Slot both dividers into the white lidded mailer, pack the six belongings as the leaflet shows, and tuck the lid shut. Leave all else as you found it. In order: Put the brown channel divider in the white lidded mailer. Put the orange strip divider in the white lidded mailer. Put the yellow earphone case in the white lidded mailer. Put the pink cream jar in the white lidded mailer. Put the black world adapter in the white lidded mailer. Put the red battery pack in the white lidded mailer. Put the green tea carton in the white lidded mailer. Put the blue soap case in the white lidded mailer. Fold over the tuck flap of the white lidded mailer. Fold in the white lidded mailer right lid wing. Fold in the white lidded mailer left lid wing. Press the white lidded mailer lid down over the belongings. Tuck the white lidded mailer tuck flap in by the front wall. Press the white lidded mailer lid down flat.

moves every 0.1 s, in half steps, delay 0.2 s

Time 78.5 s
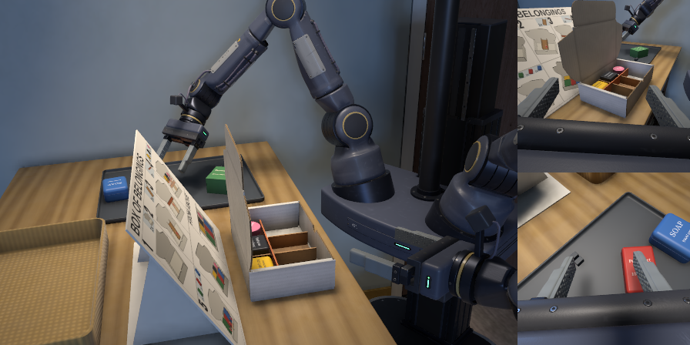C524 R431625547460565436414496550072e511533578 L536603411431507572572513568110e619556420

R472510516498502499500
R489504506
hold
hold
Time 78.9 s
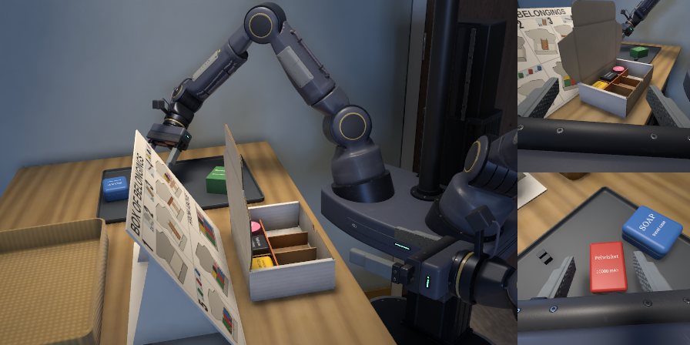C524 R420630554461564434414500551072e500540576 L536603411431507572572513568110e619556420

hold
hold
R503498499
hold
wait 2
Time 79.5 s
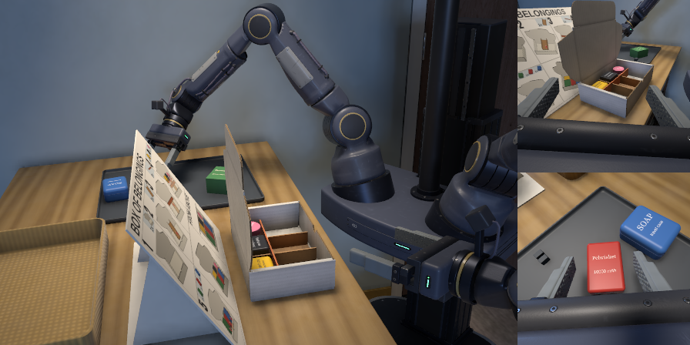C524 R420630554461564434414500551072e499541576 L536603411431507572572513568110e619556420

R499506497
R499518493
R496530490
R495534487
R494528489
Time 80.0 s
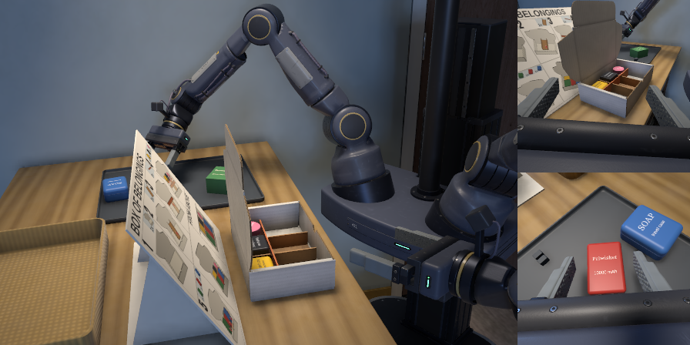C524 R419631553461564434414500551072e498541576 L536603411431507572572513568110e619556420

R497518492
R501508498
hold
hold
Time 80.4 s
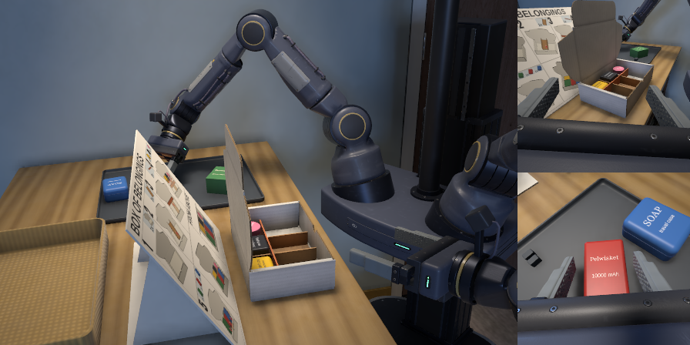C524 R418637551461564434414500551072e495544575 L536603411431507572572513568110e619556420

R502498501500500500476
hold
hold
hold
hold
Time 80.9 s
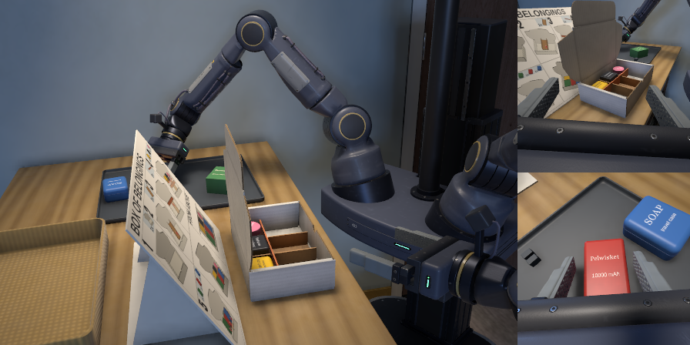C524 R418638551461564434414500551066e495545575 L536603411431507572572513568110e619556420

hold
hold
R502498501500500500490
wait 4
R503490499
R506480496500504500500
R517470490500510500500
R532466481501516498500
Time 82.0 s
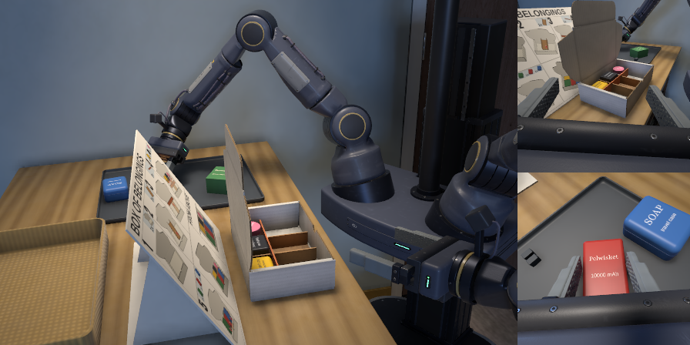C524 R418638551461565434414500551056e495544575 L536603411431507572572513568110e619556420

R552462469502526494500
R569462459503536493500
R583468452505546493500
R588474450506550492500
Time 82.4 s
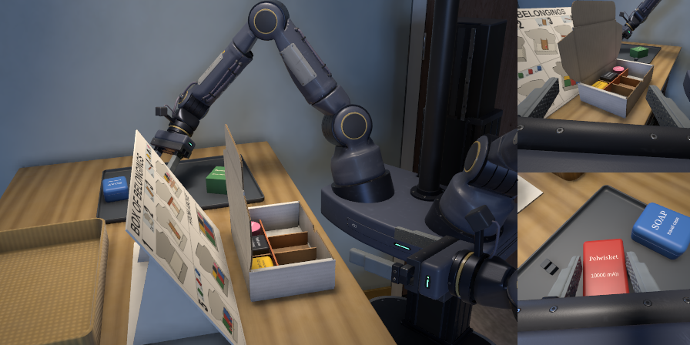C524 R424631547455566440421501561056e505536575 L536603411431507572572513568110e619556420

R583482457506544492500
R564484466504536495500
R555488471504532495500
R563488468505534493500
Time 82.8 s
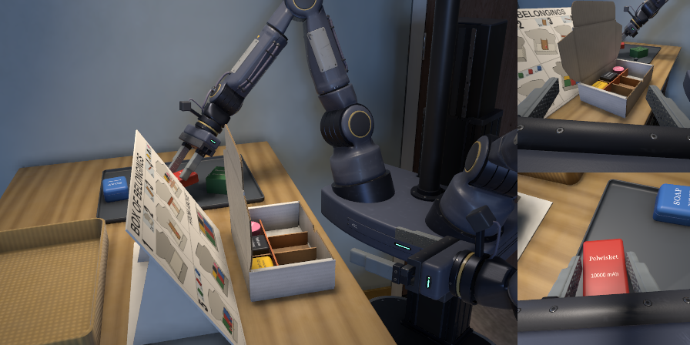C524 R441626537442571459444502583056e525528580 L537603411431507572572513568110e619556420

R582486458506542492500
R596484451507544494500
R600482446506542496500
R598482446505534498500
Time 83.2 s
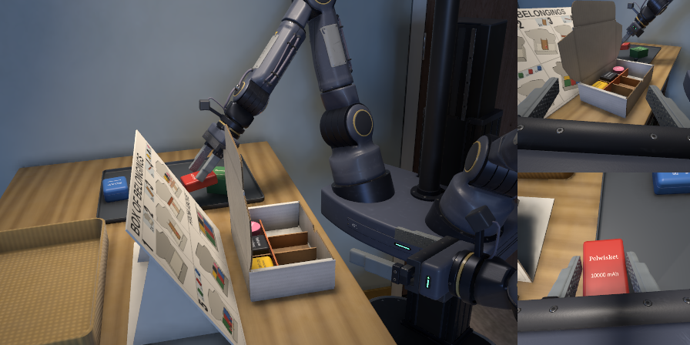C524 R454624530437574478468501595056e532527584 L536603411431507572572513568110e619556420

R595482442504528500500
R593484437503520503500
R593486428502514505500
R587486421500508506500
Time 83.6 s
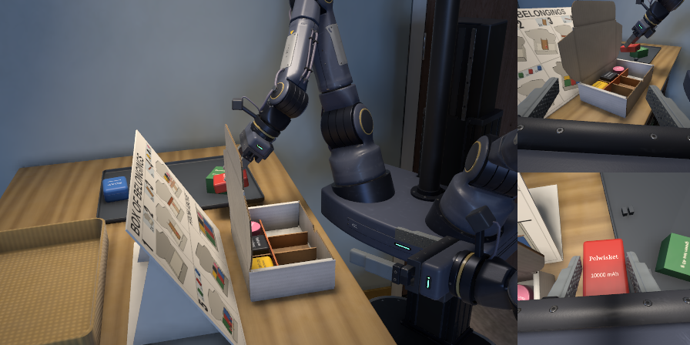C524 R475620519435576497493497600056e528527580 L536603411431507572572513568110e619556420

R578488416499502508500
R571492406496496509500
R564496399495490511500
R549500397495484511500
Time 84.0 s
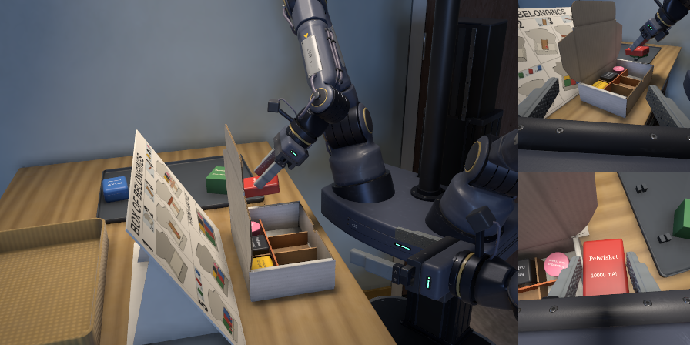C524 R491617506432573503500496600056e524526563 L536603411431507572572513568110e619556420

R539504397495482511500
R528508406496482509500
R520512422496484505500
R510512446497488503500
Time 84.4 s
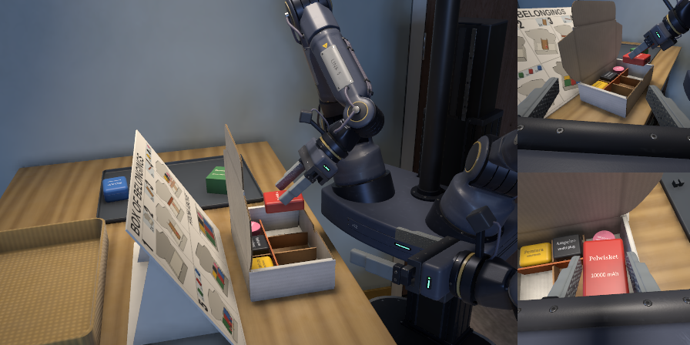C524 R504617482426567494491499600056e524529542 L536603411431507572572513568110e619556420

R505512467
R502508486499496502500
hold
hold
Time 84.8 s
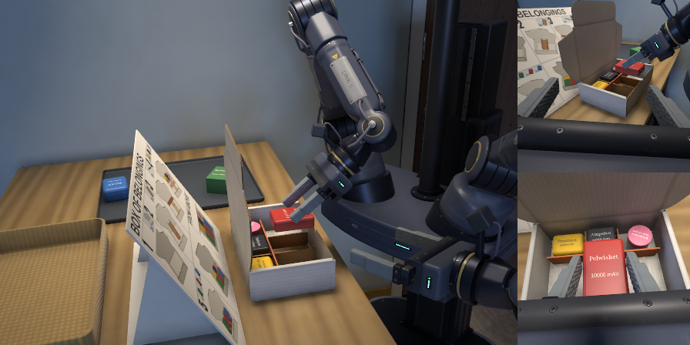C524 R507620469425565487483500599056e525532532 L536603411431507572572513568110e619556420

R501498503
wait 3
R498498506
hold
hold
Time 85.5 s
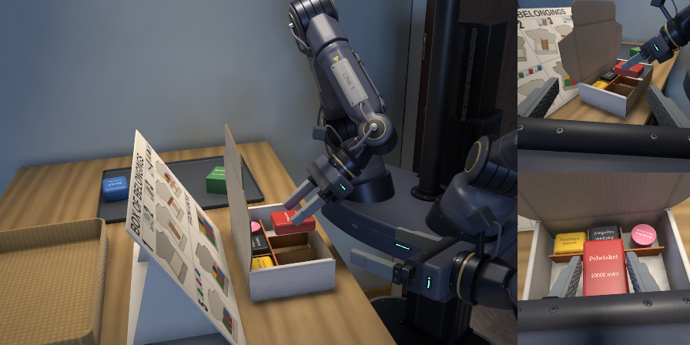C524 R507621469425564486482500598056e525532531 L537603411431507572572513568110e619556420

R501498503
hold
R501500503
R501508503
R501520503
R501534503
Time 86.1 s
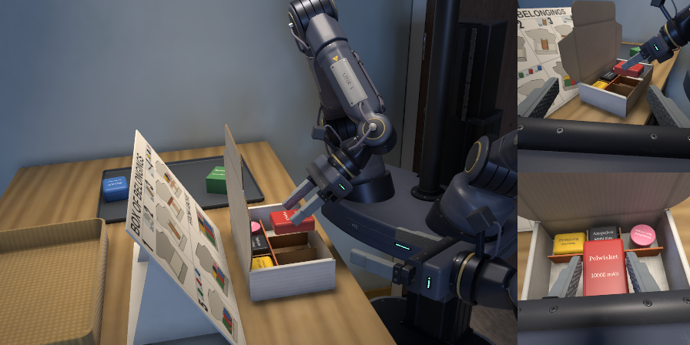C524 R506621469425564486482500598056e525532531 L537603411431507572572513568110e619556420

R501544503
R501546503
R501540503
R501528503
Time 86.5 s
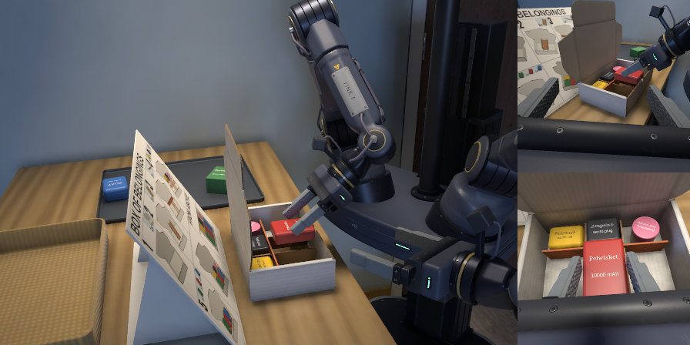C524 R507627469425564486482500598056e525534526 L537603411431507572572513568110e619556420

R498516504500502500510
R499504502500500500504
hold
hold
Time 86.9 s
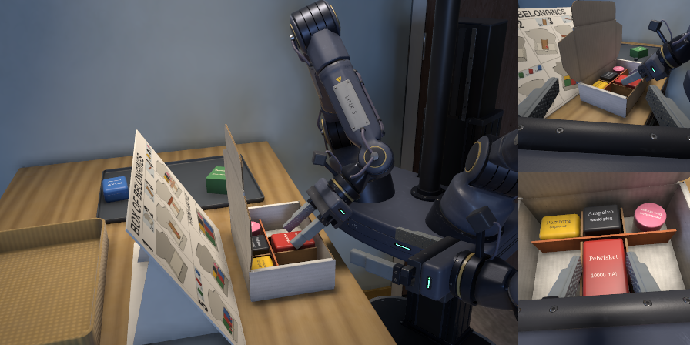C524 R507634469425564486482500598056e525537522 L536603411431507572572513568110e619556420

hold
hold
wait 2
R500486504
R500472506498500499500
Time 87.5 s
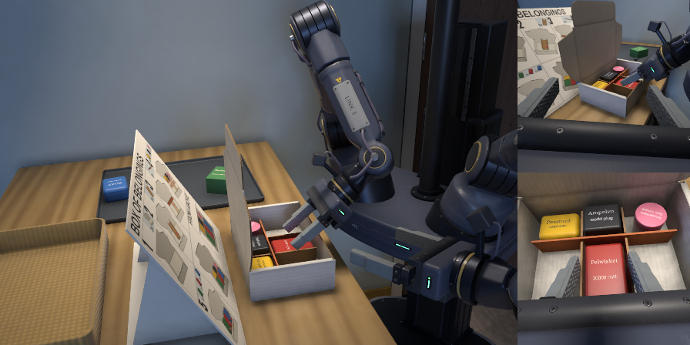C524 R507634469425564487482500598060e525537522 L537603411431507572572513568110e619556420

R494452515494496500500
R487436527488490497500
R476426546481480494500
R470426561473474491503
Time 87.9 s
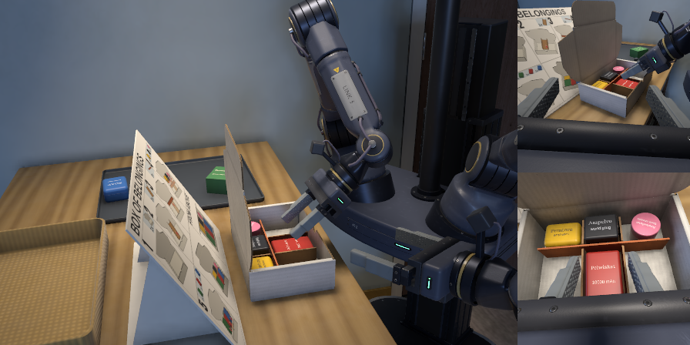C524 R506629470425564485481501598060e525534527 L537603411431507572572513568110e619556420

R468430571469468491500
R472436573465464490507
R474442574463462491500
R476444574461462490510
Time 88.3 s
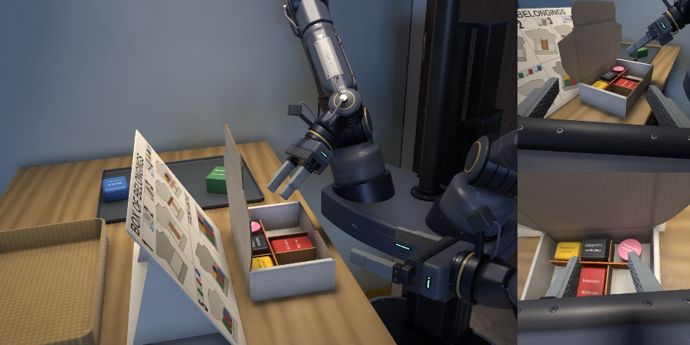C524 R500613483435563457462522590060e524526561 L536603411431507572572513568110e619556420

R483454567467466491500
R488464556475474492500e585538598
R489472547479478493500e577524549
R488472545478480495503e576512521
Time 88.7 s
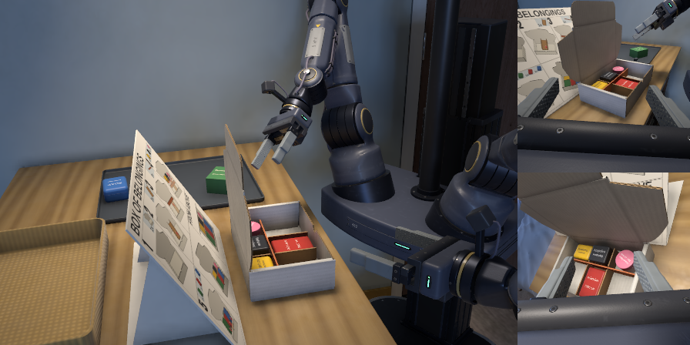C524 R495603497453552429445545570073e542531600 L537603411431507572572513568110e619556420

R482468560478478495500e570504503
R471464581476472494504e547502496
R462472597478468495500
R455482603485466500500
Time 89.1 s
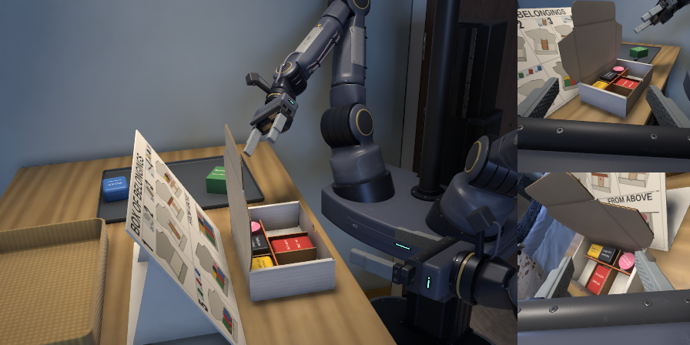C524 R492598505464543417438555556076e557534607 L536603411431507572572513568110e619557420

R446494599495464507500
R440508592506464511500
R432522586519466517500
R424536579530470521503
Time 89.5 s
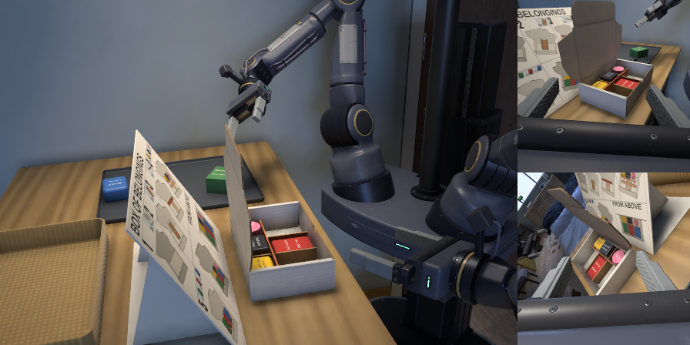C524 R483594526485534407427560534080e554531601 L536603411431507572572513568110e619556420

R418548572540476523500
R416560562546484524500
R421570554552490521500
R431580547556492521500
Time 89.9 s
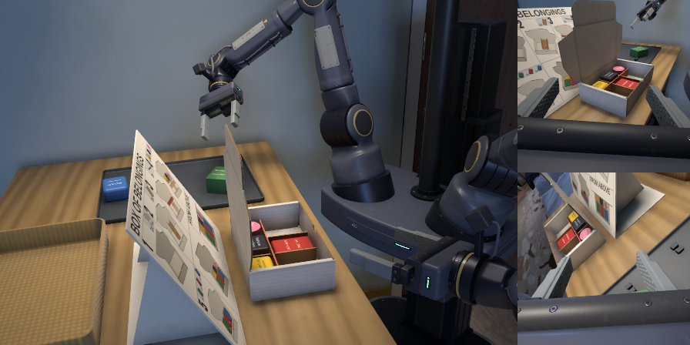C524 R468600543498550414414543527080e533527586 L536603411431507572572513568110e619556420

R456584538560492518500
R488584530561492515500
R514564519547494511500
R524538510532494507500
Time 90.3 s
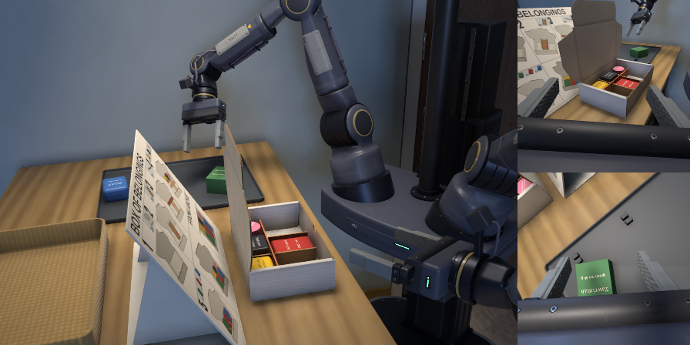C524 R455618554494582443407517533083e523528577 L536603411431507572572513568110e619556420

R527524507522494505500e522494505
R526520504518494503500e515494489
R529520503517494501500e512492470
R531518504519494501500e513490458
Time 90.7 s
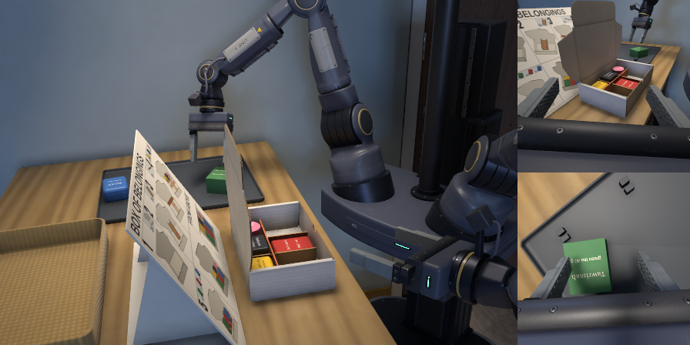C524 R459627557492592462405505531083e527527578 L536603411431507572572513568110e619556420

R534514506519494501500e519488449
R531510504514496502500e517490455
R518504503e510496472
hold
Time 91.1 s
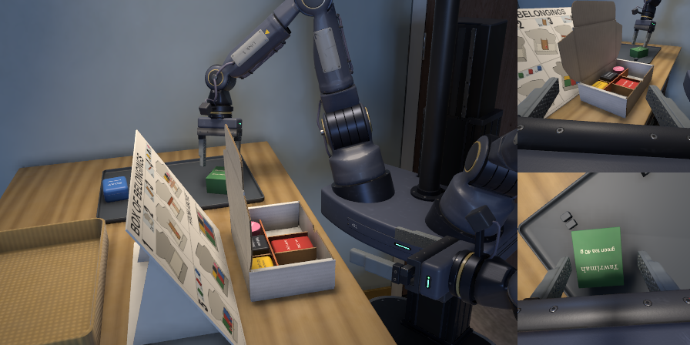C524 R466631557493596473404501528083e530525571 L536603411431507572572513568110e619556420

hold
hold
R500504500e494500493
R501510498e489502489
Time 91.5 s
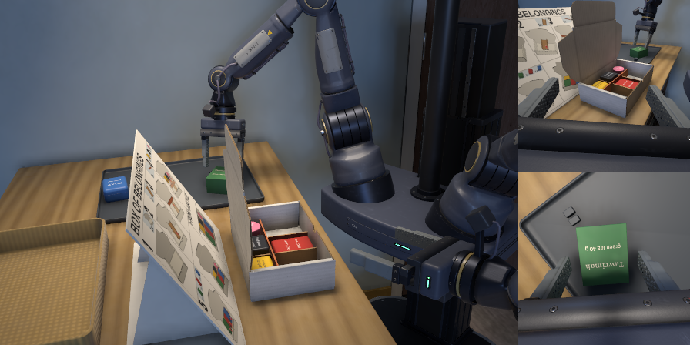C524 R467631558493597475404500528083e531524568 L536603411431507572572513568110e619556420

R501514498e486502486
R502516496500500500497e485504483
R501514498e484504480
R499512497500500500496e486504481
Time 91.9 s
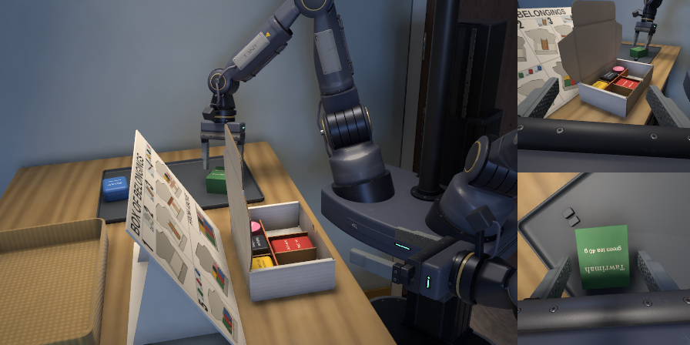C524 R467633557493597475404500528083e530525566 L536603411431507572572513568110e619556420

Re492502488
R502502501500500500497
hold
R502498501500500500497
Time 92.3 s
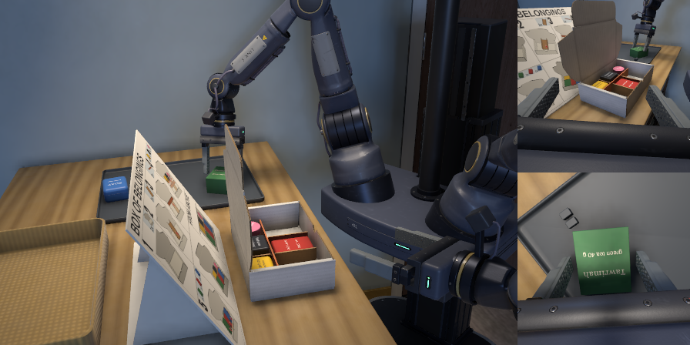C524 R466635556493597475404500527079e527525563 L536603411431507572572513568110e619556420

hold
R501500503500500500497
R501500503
R502500501499500502497
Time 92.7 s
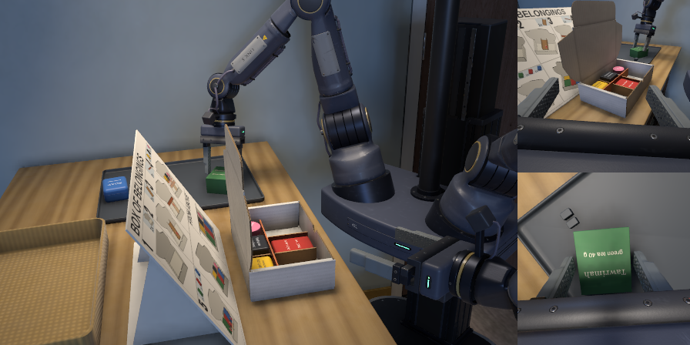C524 R467635556493597475404500527070e527525563 L536603411431507572572513568110e619556420

R502498501
R502498501500500500497
hold
hold
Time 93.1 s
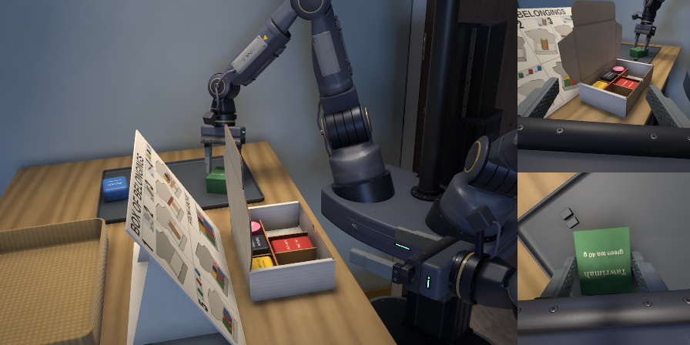C524 R467635556493597475404500527067e527525563 L536603411431507572572513568110e619556420

hold
R502490501498500499500e502500494
R504480495496500498500e510498487
R514472478492504494500e517496470
R524468458485510489500e517498453
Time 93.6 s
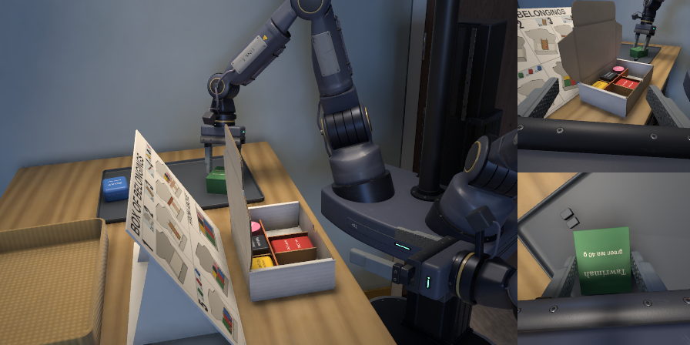C524 R467635556493597475404500527066e528525562 L536603411431507572572513568110e619556420

R537464433475516483500e517500442
R544466414467518475500e516500461
R552468400460520470500e511498494
R557470394458520465500e506496518
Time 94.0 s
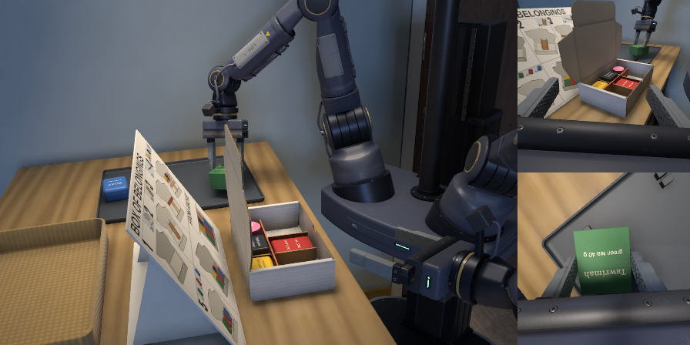C524 R471629548498594465406510533066e531525554 L536603411431507572572513568110e619556420

R556468396460520462500
R555464395461518458500
R549456399466518458500e494500526
R543446401473520456500e501498518
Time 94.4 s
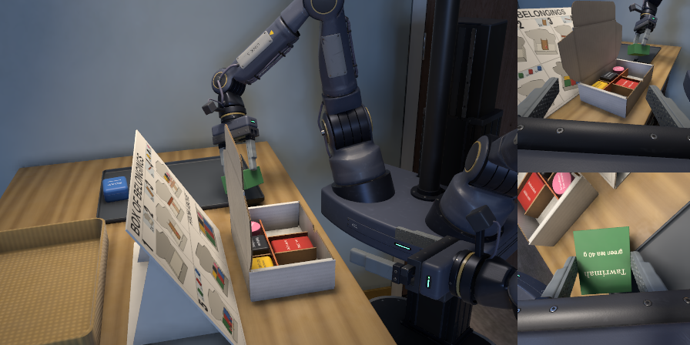C524 R482622527512580441417541539066e533524554 L536603411431507572572513568110e619556420

R538438403485522459500e522496498
R530434406498526462500e544494477
R525436409512530470500e571496454
R522442412523534477500e592502430
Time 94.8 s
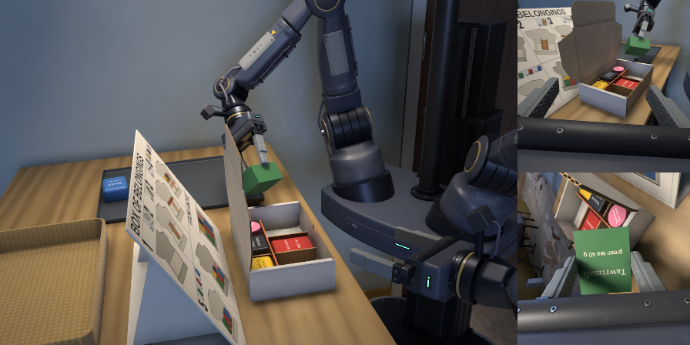C524 R490612506523562425440570539066e535523557 L536603411431507572572513568110e619556420

R522458410532534490500
R524476410541534500500
R527494414546530510500
R531510420549528518500
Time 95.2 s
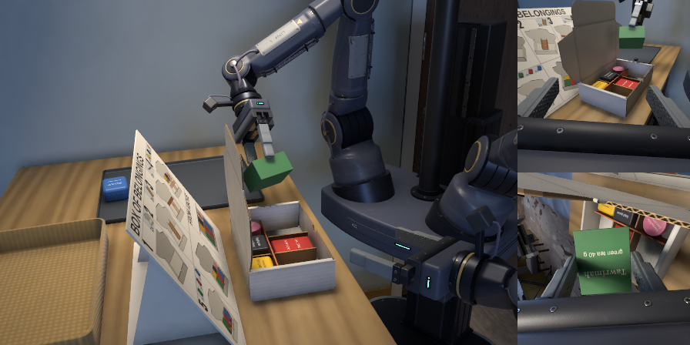C524 R494602490519567428461572557066e553524543 L536603411431507572572513568110e619556420

R533524421549524523500
R534534428549522523500
R535544432547520522500
R534550438541518521500
